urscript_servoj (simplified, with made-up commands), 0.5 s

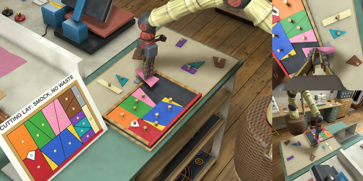R joints -16 22 29 78 -1 51 -59, 643 174 106, 0 -1 -100, 97 -25 1, 12. Torso joints 243. Base. Camera -300 1231 1354, 50 -52 -69, -73 -69 -1
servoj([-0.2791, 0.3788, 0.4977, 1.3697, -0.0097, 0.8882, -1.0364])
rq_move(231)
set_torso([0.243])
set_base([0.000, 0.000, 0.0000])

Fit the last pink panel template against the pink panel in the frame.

servoj([-0.3552, 0.2842, 0.5567, 1.4977, 0.0004, 0.8028, -0.9573])
rq_move(255)
set_base([0.000, 0.000, 0.0001])
